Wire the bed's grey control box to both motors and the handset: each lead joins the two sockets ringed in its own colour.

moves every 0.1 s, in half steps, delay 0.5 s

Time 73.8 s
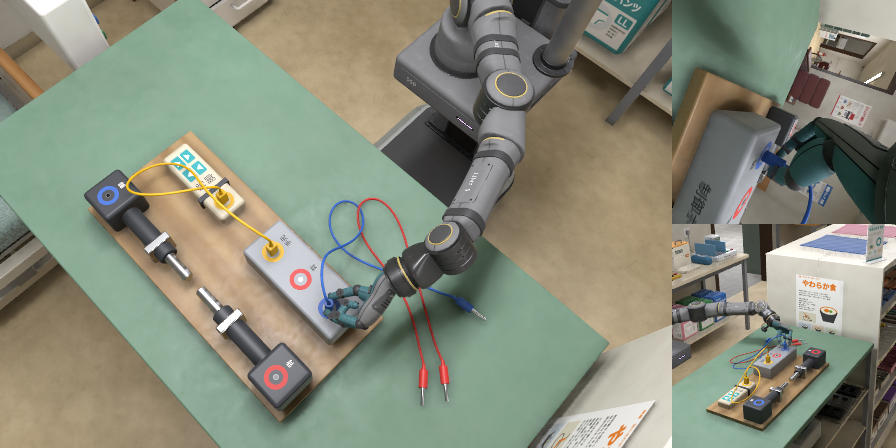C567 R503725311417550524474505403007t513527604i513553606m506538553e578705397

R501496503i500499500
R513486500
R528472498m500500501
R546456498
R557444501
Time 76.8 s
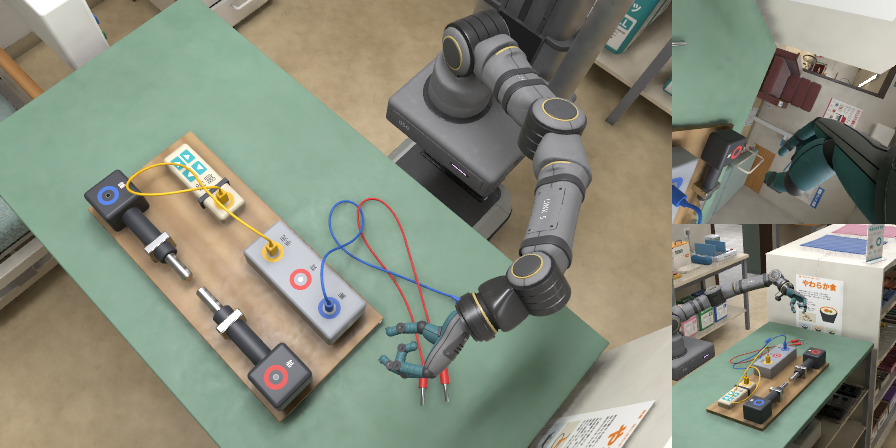C567 R523696286417550525474505403015t513520604i513559605m505536562e591692374

hold
R500500500
hold
hold
hold
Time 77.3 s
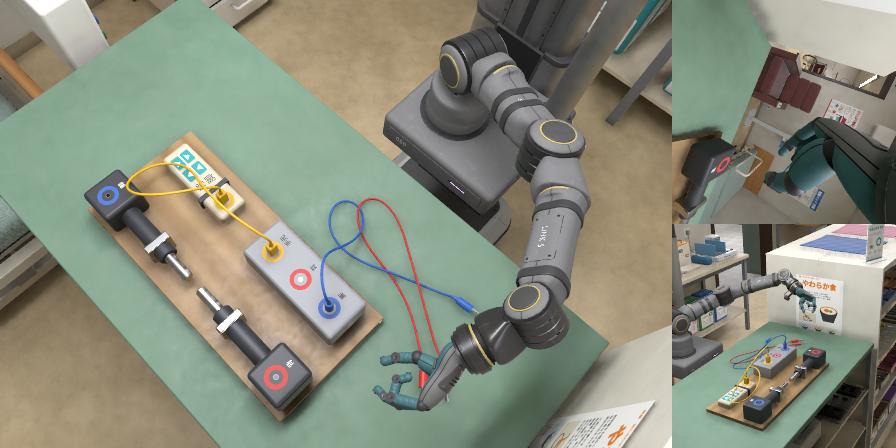C567 R521696278417550525474505404015t513520604i513559605m505536562e589691363

R505498503495504497500
R513496506490508493500
R521496508483512490500
R522494509477516484500
R526496510471520482500
R528498511470522479500
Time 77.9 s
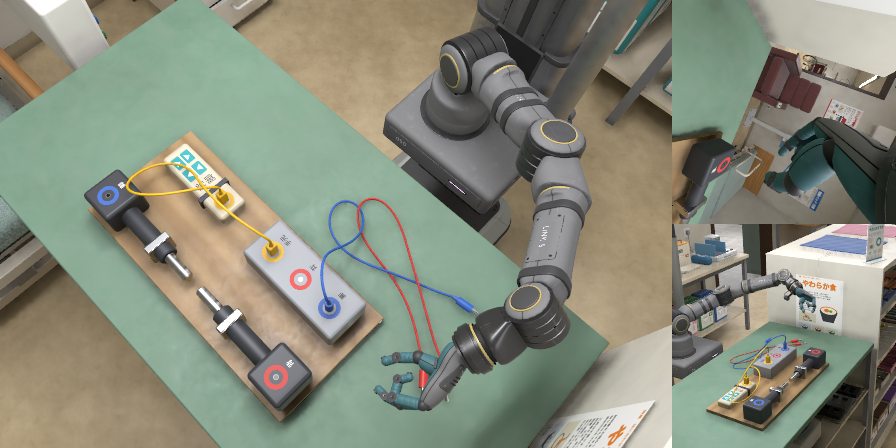C567 R522696278417549525474505403015t513520604i513559605m505536562e589691364

R530502512470522479500
R530502512468520478500
R529504514468520478500
R527506513468522478500
R525510512468522478500
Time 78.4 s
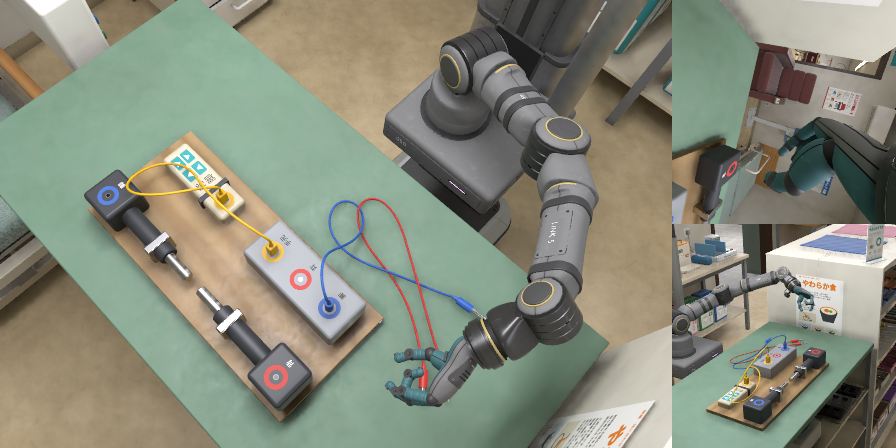C567 R526695280424560525465495407015t513520604i513559605m505536562e591691365

R523512511468522478500
R523514511469520476500
R521516512471520477500e524510509
R521518512469520476500
R520520510469522476500
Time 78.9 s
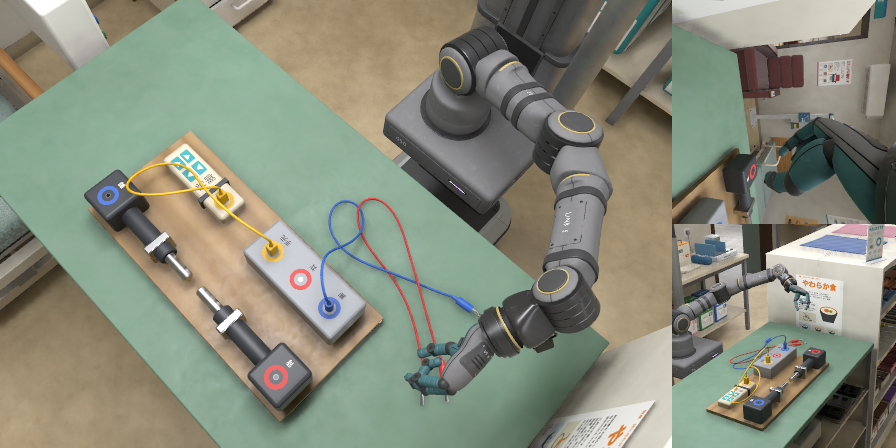C567 R534697282441579519446479418015t513520604i513559605m505536562e597690367

R519520511469522476500
R517524510471520477500
R517526510471520477500
R515530510469520476500
R514532511469522476500
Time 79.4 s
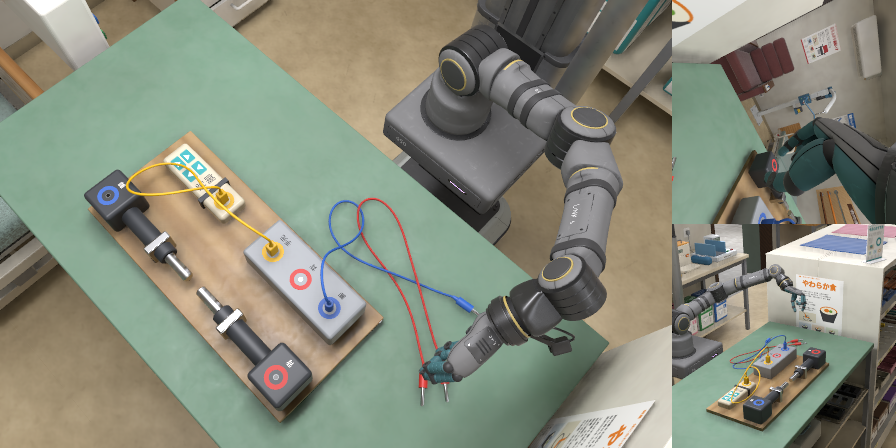C567 R540701284457590507431472433015t513520604i513559605m505536562e602692370

R514536511470522474500
R513538511470520474500
R511542510472520475500e523524513
R512548508471520477500
R512552508471522477500
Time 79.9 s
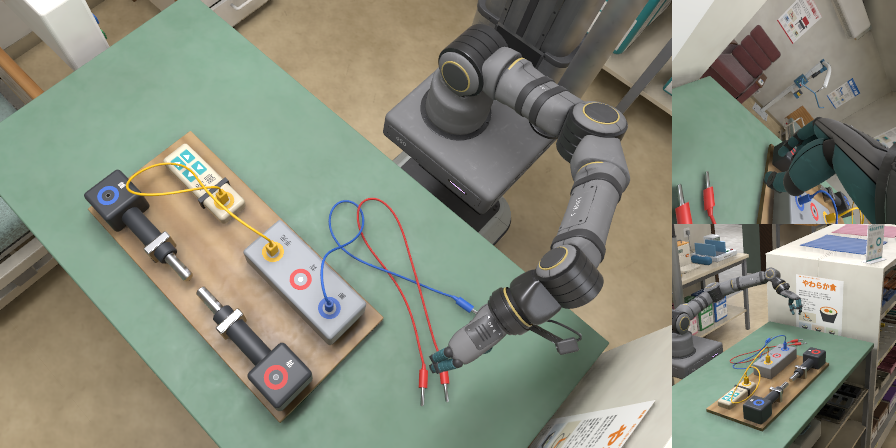C567 R545707286474596490417473452015t513520604i513559605m505536562e608693373

R509560509470522474500
R507566508470520474500
R505570507473518478500
R504566506476516480500
R502560505481514484500
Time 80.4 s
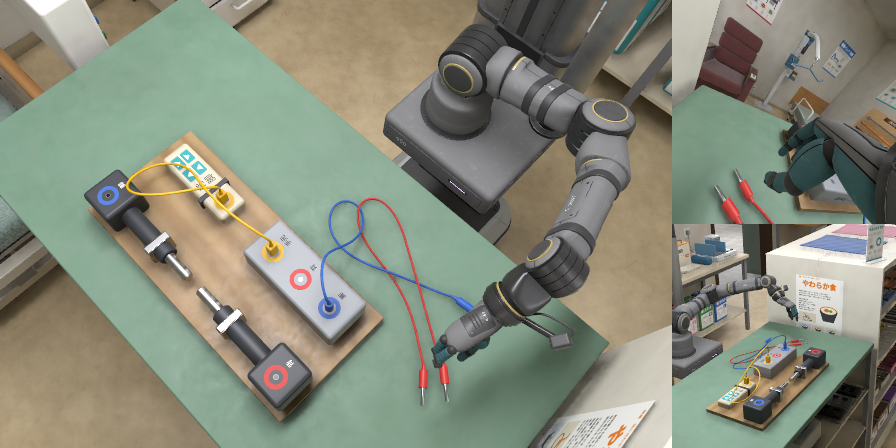C567 R549716287489595471406481472015t513520604i513559605m505536562e614698377

R498550504486512487500e509526509
R499536502491508491500
R497520501
R498508499
R497504501
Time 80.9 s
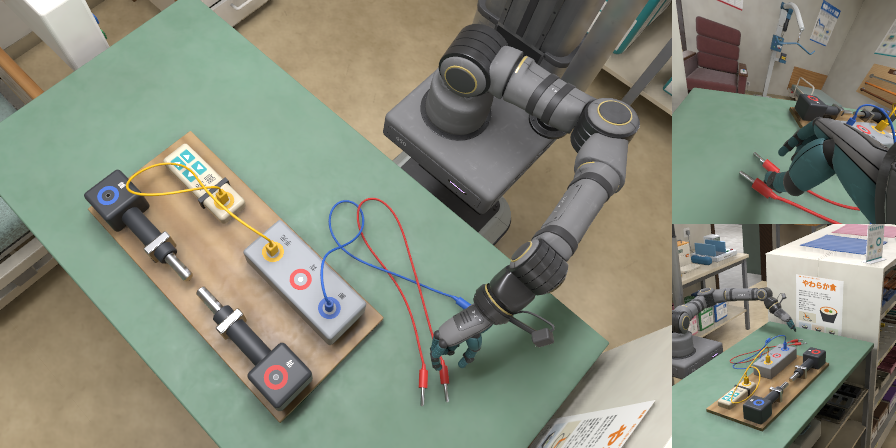C567 R551732288500586450401495491015t513520604i513559605m505536562e619704382

hold
hold
hold
R498504499
R498510499
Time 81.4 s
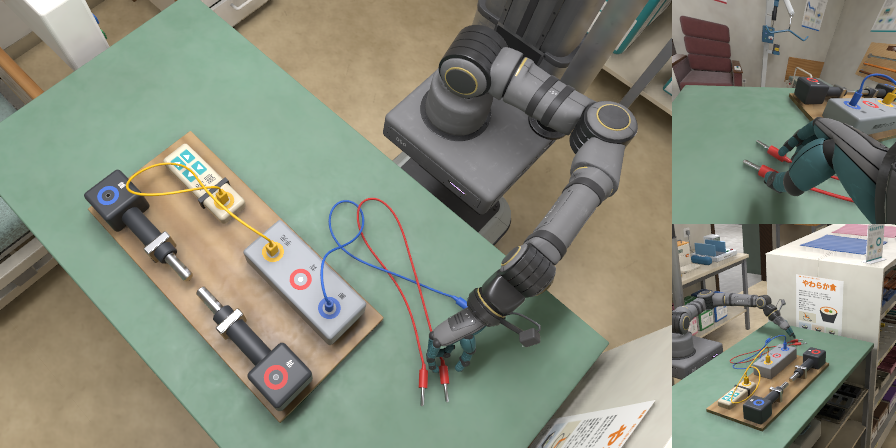C567 R552738288502583445400500496015t513520604i513559605m505536562e620707382

R498518499
R499522502498500499500
R499524502
R499524502
R497520501
R498514499
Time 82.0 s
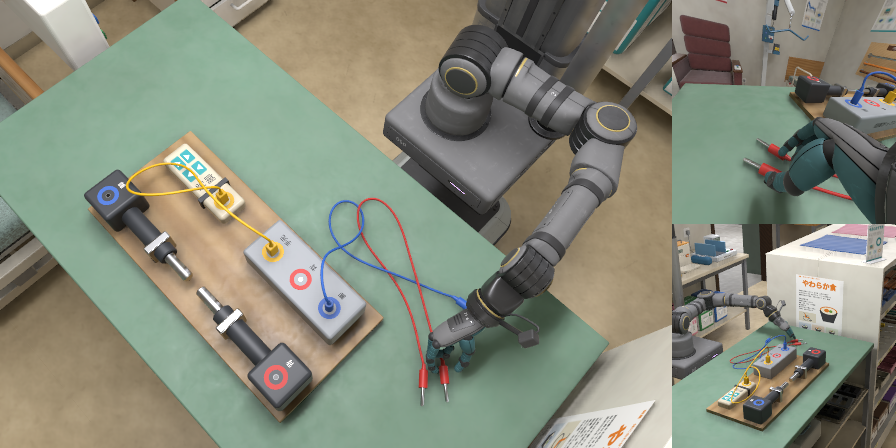C567 R552740288502584445400500496015t513520604i513559605m505536562e620707382

R498508499
R498506499
R497502501
hold
Rt500503500i500496500
